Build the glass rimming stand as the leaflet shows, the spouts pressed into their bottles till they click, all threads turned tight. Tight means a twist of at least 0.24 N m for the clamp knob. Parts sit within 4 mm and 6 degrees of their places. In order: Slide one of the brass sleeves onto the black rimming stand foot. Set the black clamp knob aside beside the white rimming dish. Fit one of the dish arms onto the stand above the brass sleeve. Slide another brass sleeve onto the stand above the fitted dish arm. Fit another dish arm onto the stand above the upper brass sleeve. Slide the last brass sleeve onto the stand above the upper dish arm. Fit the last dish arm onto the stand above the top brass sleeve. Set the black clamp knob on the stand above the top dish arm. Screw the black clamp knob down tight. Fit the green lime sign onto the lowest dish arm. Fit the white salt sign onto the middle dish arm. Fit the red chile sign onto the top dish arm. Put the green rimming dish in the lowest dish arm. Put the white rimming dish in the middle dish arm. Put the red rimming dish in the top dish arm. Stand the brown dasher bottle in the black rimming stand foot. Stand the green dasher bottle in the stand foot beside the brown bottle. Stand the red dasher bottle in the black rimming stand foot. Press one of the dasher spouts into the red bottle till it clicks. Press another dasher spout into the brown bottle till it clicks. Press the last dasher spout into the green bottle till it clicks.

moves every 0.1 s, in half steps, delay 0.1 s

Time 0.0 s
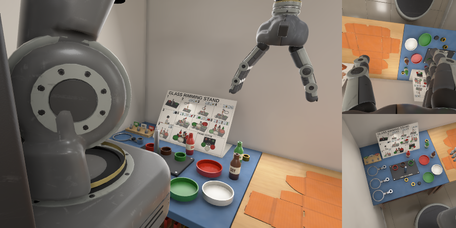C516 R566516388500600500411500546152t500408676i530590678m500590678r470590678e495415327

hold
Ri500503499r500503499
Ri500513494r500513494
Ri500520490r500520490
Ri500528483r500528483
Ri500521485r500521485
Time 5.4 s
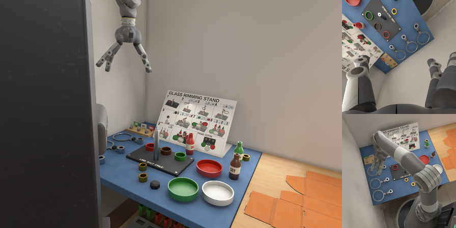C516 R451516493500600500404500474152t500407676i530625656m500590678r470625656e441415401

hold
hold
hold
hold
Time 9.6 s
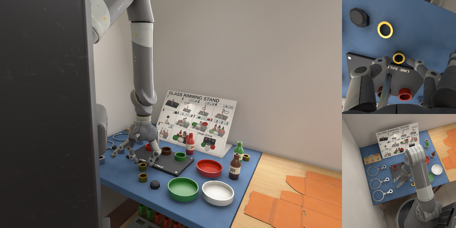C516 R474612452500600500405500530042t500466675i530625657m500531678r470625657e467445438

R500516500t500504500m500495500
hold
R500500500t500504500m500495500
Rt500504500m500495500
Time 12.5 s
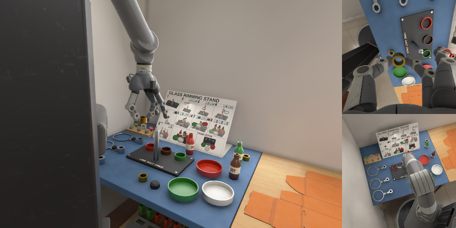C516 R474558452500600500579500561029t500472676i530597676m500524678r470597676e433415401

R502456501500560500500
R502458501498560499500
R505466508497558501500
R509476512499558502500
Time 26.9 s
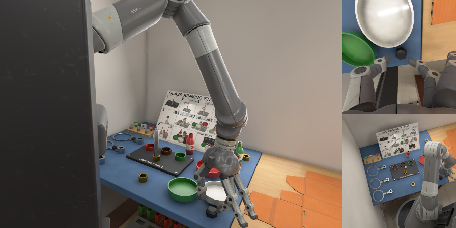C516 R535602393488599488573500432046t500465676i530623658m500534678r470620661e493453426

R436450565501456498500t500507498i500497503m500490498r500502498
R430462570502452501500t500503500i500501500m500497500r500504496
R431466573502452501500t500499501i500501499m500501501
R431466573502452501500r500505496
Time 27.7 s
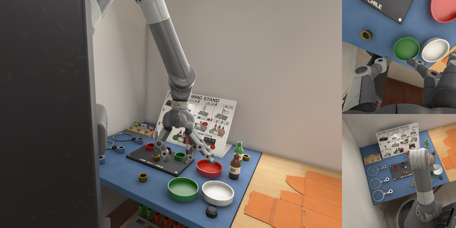C516 R505585425501599487600499499042t500467676i530625657m500531678r470623658e456430426

R429466572502452504500
R430466570503452502500
R432466571503452502500
R432466571502452501500
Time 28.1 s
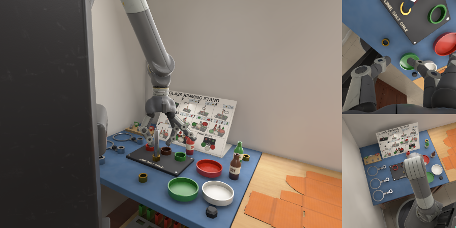C516 R489577441504599490593500536043t500466676i530625657m500532678r470624657e442424420

R432466571501452503500
R430466570502452504500
R432466571502452504500
R431466573502452504500
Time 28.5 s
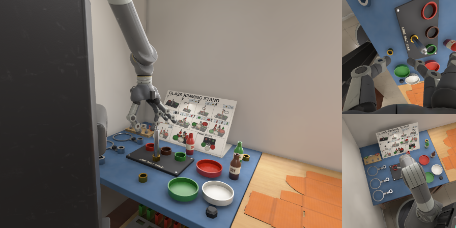C516 R473569457506600494573500569043t500466676i530625657m500532678r470625657e434420415

R432466571502452504500
R432466571502452504500
R432464571502452504500
R432468571501450503500
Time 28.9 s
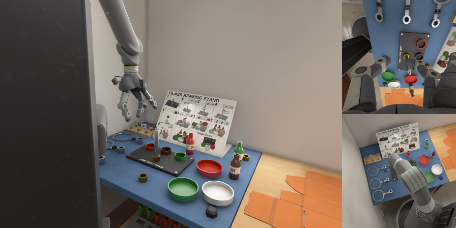C516 R458561473506600497542500591043t500466676i530625657m500532678r470625657e430419412

R432476571501448503500
R441502565502446504500
R457534549501442505500
R474566529500442504500
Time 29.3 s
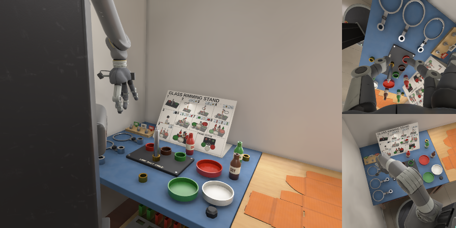C516 R444562486504600499500501600043t500466676i530625657m500532678r470625657e428422418

R490592513500446504500
R498606503501450505500
R503608499502452504500
R504600498501456503500
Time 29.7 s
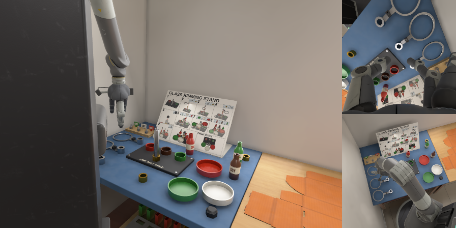C516 R443584488502600500460501592043t500466676i530625657m500532678r470624657e433432434

R504590498501462503500
R502574497501474503500
R502552497502486501500
R501530498
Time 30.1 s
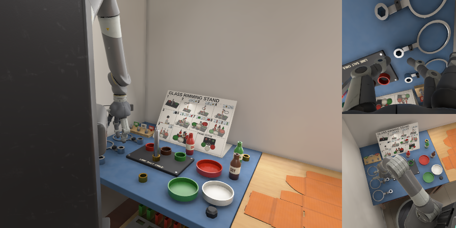C516 R443600488500600499441501581043t500466676i530625657m500532678r470624657e437442444

hold
hold
hold
hold
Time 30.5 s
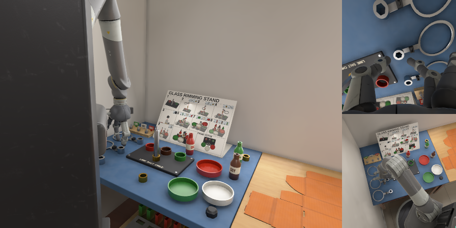C516 R443601488500600500441500581043t500466676i530625657m500532678r470624657e438443445

hold
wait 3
R501514498
R503528499
R503536499
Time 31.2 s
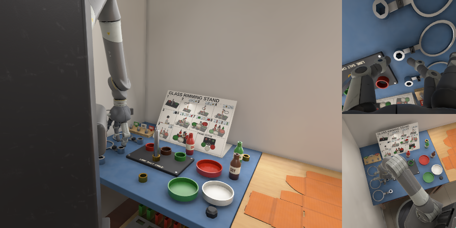C516 R443604488500600500441500581043t500466676i530625657m500532678r470624657e438445447

R501538498
R501530498
R500522500502500501500t500505500m500496500
R500512500m500495500
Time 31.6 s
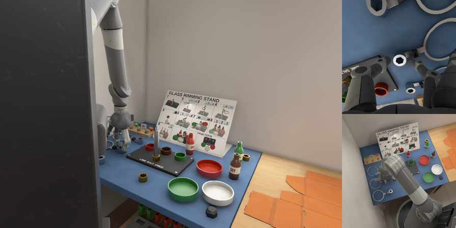C516 R443611488500600500441500581042t500467676i530625657m500531678r470624657e439451451

R500506500t500505500m500495500
Rt500505500m500495500
Rt500505500m500495500
Rt500505500m500495500
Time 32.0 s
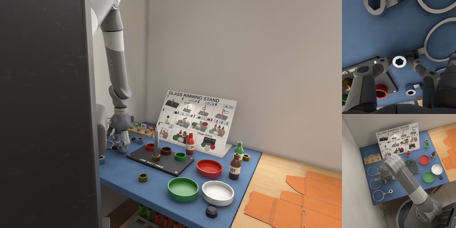C516 R443612488500600500441500581030t500473676i530625657m500526678r470624657e439451451

Rt500502500m500501500
Rt500510497i500497503m500484495r500497502
Rt500520492i500493506m500469487r500493506
R500496500t500528487i500493506m500458478r500493506
R503480499i500492506m500459479r500492506
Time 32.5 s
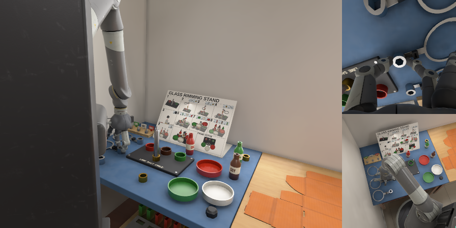C516 R443612488500600500441500581025t500475676i530621661m500524678r470620661e439451451

R506462497500498500500t500528488i500492506m500458479r500492506
R521442489500492500500t500527488i500492506r500492506
R538426483499486502500i500492505r500492505
R551424477501484503500i500492505r500492505
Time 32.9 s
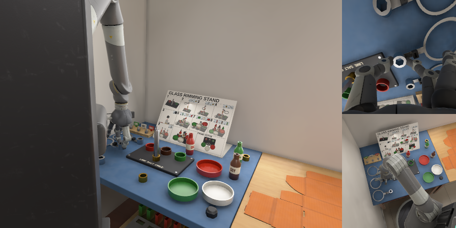C516 R447602486500600500438500578025t500476675i530611668m500524678r470611668e443441443

R558430472501482503500i500492505m500458478r500492505
R561432471499480502500i500492505r500492505
R560432473499480502500
R560432473499480502500
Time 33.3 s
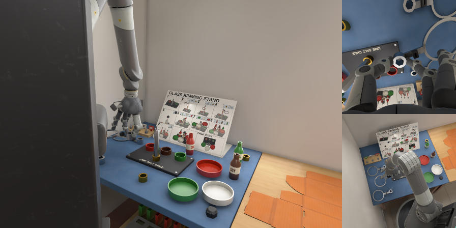C516 R460586480499600501427498568025t500476675i530602674m500524678r470601674e452431428

R561432471499480502500
R561430471501480503500
R560430473501480503500
R560432473499480502500
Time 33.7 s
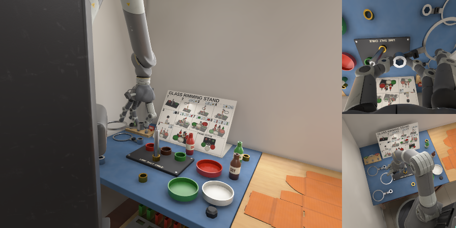C516 R473571474497600501417497556025t500476675i530600675m500524678r470599675e456423413

R559438475499480502500
R554470476499482502500
R547506479499486502500
R528526489
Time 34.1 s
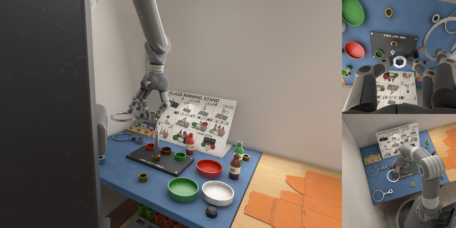C516 R486561468496600501410496543025t500476675i530600675m500524678r470599675e459421407

R508528498500498500500
R500516500
hold
hold
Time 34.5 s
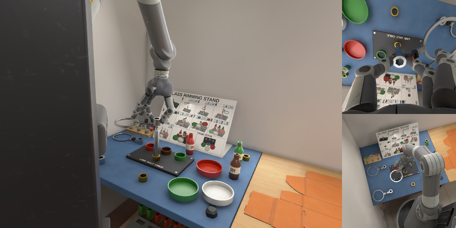C516 R488566467496600501409496541025t500476675i530600675m500524678r470599675e461422409

hold
hold
hold
R500500500499500502500
hold
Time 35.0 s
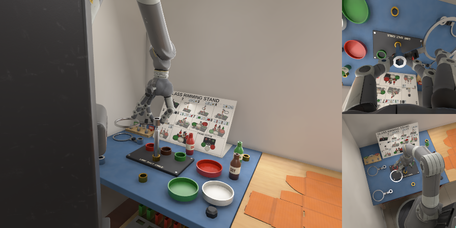C516 R488566467496600500409496541025t500476675i530600675m500524678r470599675e462422409

hold
hold
R500512500499502502500
R502524501
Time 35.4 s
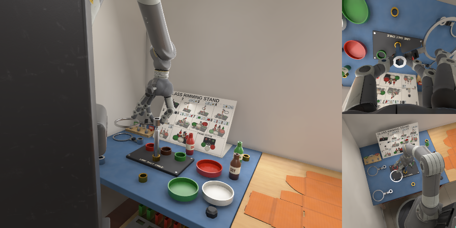C516 R488567467495600500409496541025t500476675i530600675m500524678r470599675e462423410

R501526503501502503500
R500524500
R499522497
R500522500
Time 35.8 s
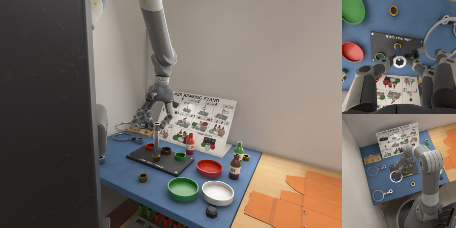C516 R488573467494600500409495542025t500476675i530600675m500524678r470599675e465426413

R499524502
R500524500
R498516499
hold
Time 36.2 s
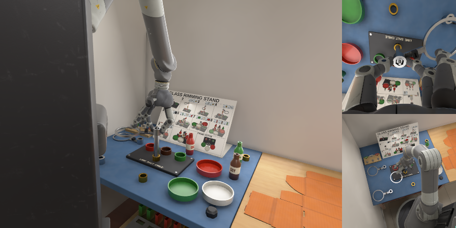C516 R488578468494600500409495542025t500476675i530600675m500524678r470599675e467428416

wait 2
R500498500
hold
R498504499504500498500t500521492i500499500m500464483
R499518497512500495500t500517494m500471487
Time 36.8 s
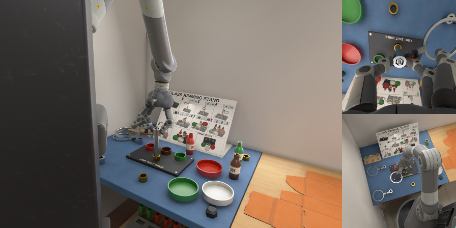C516 R488578468495600501409495542025t500476675i530600675m500524678r470599675e467428416

R498532496518502492500t500514496i500499500m500475490
R498540496525502489500t500512497i500497501m500478492
R498546496529500487500t500510497m500480493
R499548495530502485500t500510497i500497501m500482494
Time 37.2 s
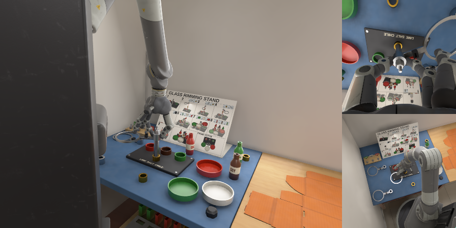C516 R488586467502599516409495542026t500475676i530597676m500524678r470599675e470429416

R499548495530502485500t500509497m500483494
R499548495529500487500m500484495
R499546495525500489500t500508498m500485495
R499546497516500493500e547550526
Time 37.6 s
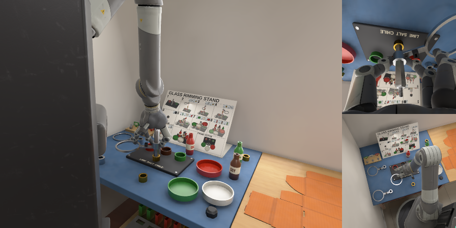C516 R488596467512592536409495542026t500475676i530594676m500524678r470599675e478437421

R499540497509500496500m500486495
R501528498
R501514498500500500500
R500506500
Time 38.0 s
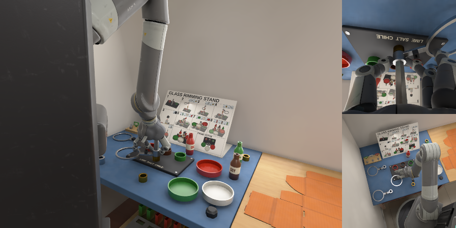C516 R488604467514590542409495542026t500475676i530594676m500524678r470599675e483444425

Rt500507498
hold
hold
hold
R500502500500504500500
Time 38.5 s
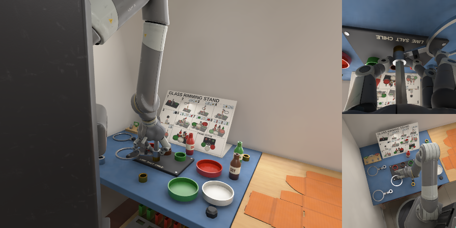C516 R488604467514590542409495542026t500475676i530594676m500524678r470599675e483444425

R500502500500506500500
hold
Rt500506498m500490497
R501502498t500502499m500497499
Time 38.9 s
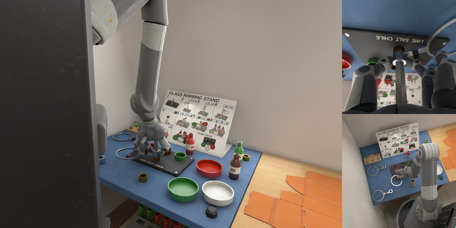C516 R488604467515590541410495544026t500475676i530594676m500524678r470599675e483444426

R503500499t500499500m500501500
Rt500497500m500502500
Rt500496500m500502500
Rt500495500m500503500
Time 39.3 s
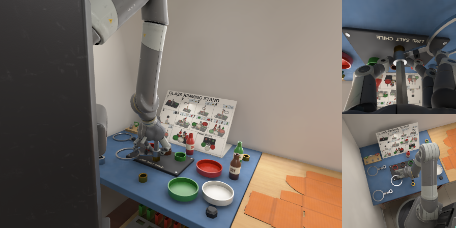C516 R488604467515590541410495544032t500473676i530594676m500528678r470599675e483443426

Rt500493500i500514492m500506500r500512492
Ri500520489r500519488
Ri500520488m500502500r500520487
R498490499i500517488r500514489
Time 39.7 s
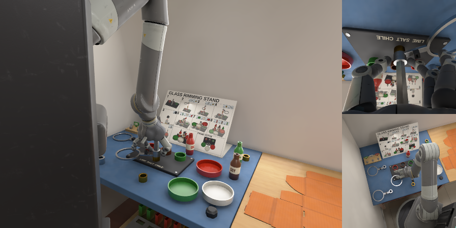C516 R488604467515590541411495544043t500467676i530612667m500533678r470616664e483443426

R499472497i500511491
R493458484495498501500i500508494r500505496
R483456458484496507500r500508493
R477462433475494511500m500499500
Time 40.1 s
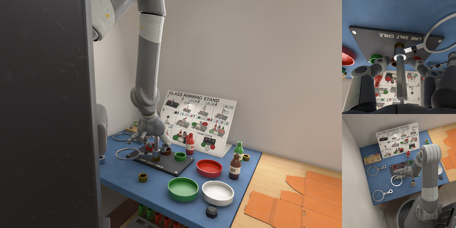C516 R486596462513592537410495543043t500466676i530625657m500532678r470621660e477435419

R475470420470492512500r500504496
R474476417467492513500
R473476416465490512500
R476482423465490512500
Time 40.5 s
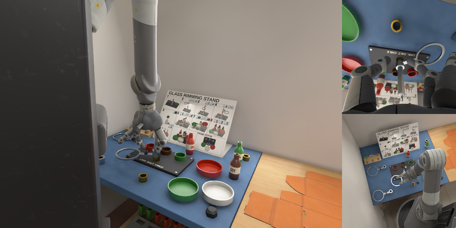C516 R480590443503599514407497538043t500466676i530624657m500532678r470625657e469426410

R480500435464492509500
R487528455464492509500
R494556483467492508500i500500499
R499566497475492506500e515564593
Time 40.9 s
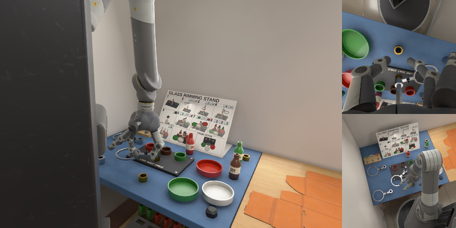C516 R477595433496599490405499532043t500466676i530624658m500532678r470625656e468430419

R502554501486496504500i500501499
R500532500
R498512499
hold
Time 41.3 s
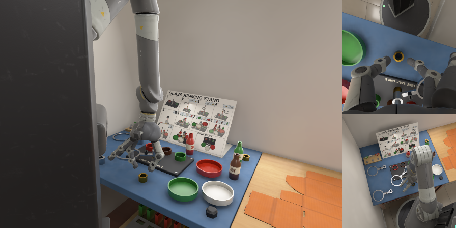C516 R477603433495599484405500530043t500466676i530625656m500532678r470625656e470438429

R500500500
hold
hold
hold
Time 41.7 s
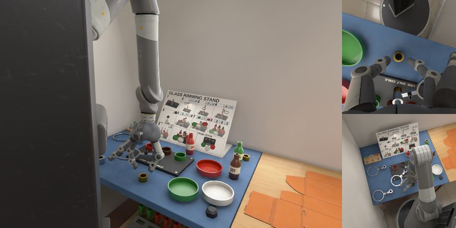C516 R477603433495599484405500530043t500466676i530625657m500532678r470625656e470438429

hold
R500512500
R500526500498498499500
R500536500
R501538503
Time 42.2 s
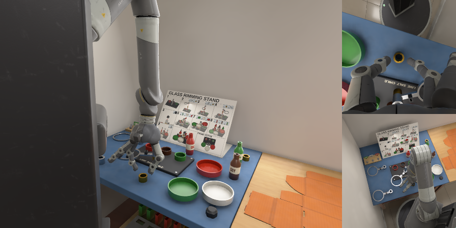C516 R477607433495598483404500529043t500466676i530625657m500532678r470625656e471442433

R500532500
R501522498t500504500m500496500
R500512500t500505500m500495500
Rt500505500m500495500
